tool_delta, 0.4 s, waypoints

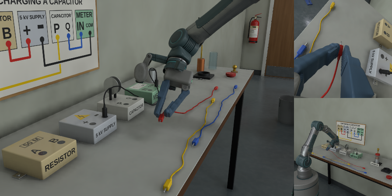R 40 298 791, -32 72 -61, -94 -19 27, 10. Base. Camera 1237, 0 31 95, 100 -1 0

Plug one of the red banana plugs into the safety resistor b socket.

R550555516504474453490 B500500500
